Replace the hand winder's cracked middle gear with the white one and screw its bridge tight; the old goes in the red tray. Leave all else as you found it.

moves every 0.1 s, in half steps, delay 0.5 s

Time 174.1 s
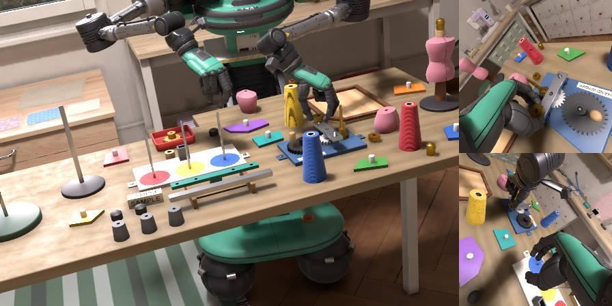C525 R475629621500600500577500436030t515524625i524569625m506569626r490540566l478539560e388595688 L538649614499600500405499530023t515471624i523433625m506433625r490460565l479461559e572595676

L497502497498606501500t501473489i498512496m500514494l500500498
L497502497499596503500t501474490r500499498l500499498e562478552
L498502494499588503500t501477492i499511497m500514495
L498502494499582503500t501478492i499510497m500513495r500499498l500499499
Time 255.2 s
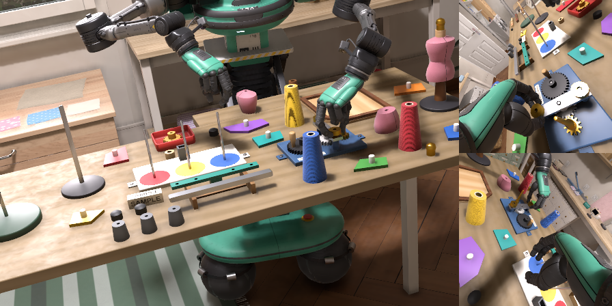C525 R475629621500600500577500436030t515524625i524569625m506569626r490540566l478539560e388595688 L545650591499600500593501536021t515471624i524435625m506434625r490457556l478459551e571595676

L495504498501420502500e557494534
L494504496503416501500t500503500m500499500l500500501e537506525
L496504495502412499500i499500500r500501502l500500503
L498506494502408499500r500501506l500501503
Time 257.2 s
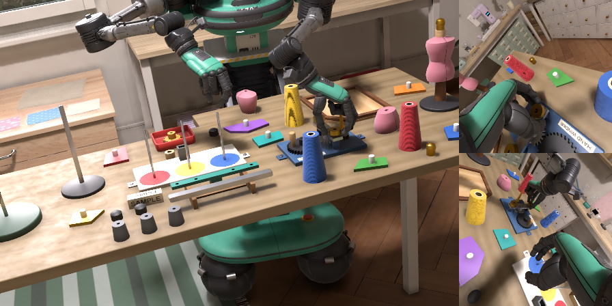C525 R475629621500600500577500436030t515524625i524569625m506569626r490540566l478539560e388595688 L545650591499600499402499519032t515477624i524430625m507429626r490459566l479461559e545593673

L493506488502508499500t502480493i499509497m499510495r500500497l501500497
L495504487502514499500t503473490i499513496m499514494
L497504491500542500500r500500497l501500497
L500502494500572500500t502475491i498514496m500514495r500500497l501500497e664510519
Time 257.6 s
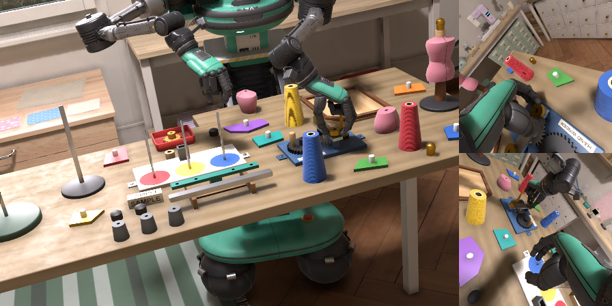C525 R475629621500600500577500436030t515524625i524569625m506569626r490540566l478539560e388595688 L545650591499600499402499520025t515473624i524433625m507433626r490459566l479461560e546593673

L501500496500592500500t503472489i497514495m500515494
L499500496498604501500i497514496r499500497l500500498
L499500496498612501500t501475491i498512497m500512496r499500497l500500498e643498554
L499500498498614501500t501478492i498510497m500510496l500500498
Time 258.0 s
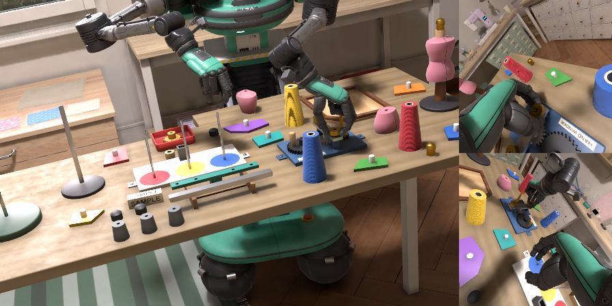C525 R475629621500600500577500436030t515524625i524569625m506569626r490540566l478539560e388595688 L544650591499600500403499526021t515470624i524434625m506435625r491459563l479461557e549594673

L499500498498608501500t500481494i498509497m500509496r500499498l500499498
L499500496499598503500t499486496i498508498m500508497r500499498e575488541
L499500496499592503500t499489497m500508497
L499500496498588501500t499488497m500509497r500499499l500499499
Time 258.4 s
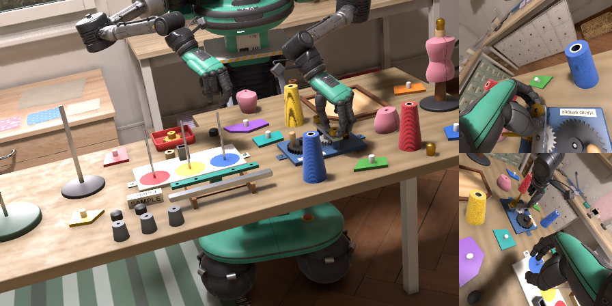C525 R475629621500600500577500436030t515524625i524569625m506569626r490540566l478539560e388595688 L545650591500600500446500584020t516470624i524435625m506435625r490460560l479461554e580596679

L498500494498586501500t500487496i499509497
L498500494499584503500t500488496r500498499l500499499
L498500494499580503500
L499500492498576501500t500487496l500499500
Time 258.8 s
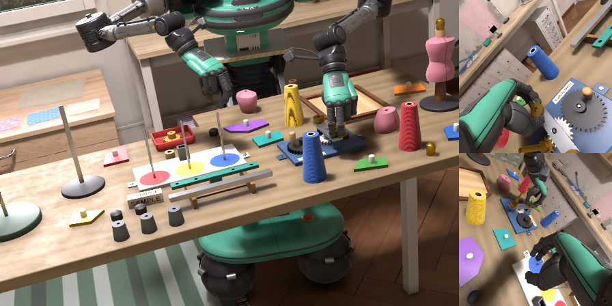C525 R475629621500600500577500436030t515524625i524569625m506569626r490540566l478539560e388595688 L545650591500600501511499599021t516470624i524433625m506434625r490459557l479460552e589595684

L498500488498566501500t501482494i498510497m501512495
L498500488499538503500t502478492i498513496m500513494
Lm500513495
L498500490500502500500t501477492
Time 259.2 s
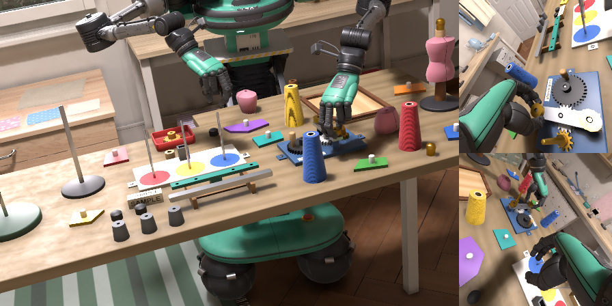C525 R475629621500600500577500436030t515524625i524569625m506569626r490540566l478539560e388595688 L545651591500600501568499574021t515470624i524434625m505434626r490458556l478459551e587596683

Lt501478492m500512495
Lt501479493i498511497
L498500490500498500500t500486496i498507498m500508497
L498500490500494500500t500497499i500502499m500502499
